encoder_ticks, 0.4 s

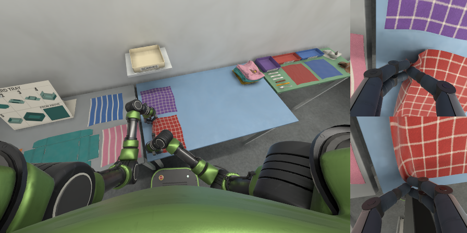R joints -51 -6 107 29 -73 131, 285 113 813, 0 -1 -100, 14 -99 1, 0, tips 0 -6 143, 12 6 145, -12 6 145. L joints -1 5 95 36 -87 109, 513 156 812, 0 3 -100, 28 -96 -3, 0, tips 0 6 142, 12 -6 145, -12 -7 145. Torso joints 646. Base. Camera 98 -2 1634, 48 -2 -88, -4 -100 0
1466,1977,3265,2379,1213,3541,0,0,-6,143,12,6,145,-12,6,145,2041,2103,3127,2459,1057,3289,0,0,6,142,12,-6,145,-12,-7,145,646,0,0,2048

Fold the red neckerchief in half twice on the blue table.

1512,1952,3328,2417,1179,3527,0,0,2,139,12,-2,142,-12,-2,142,1997,2114,3165,2413,1042,3347,0,0,-10,134,12,7,139,-12,6,139,646,0,0,2048
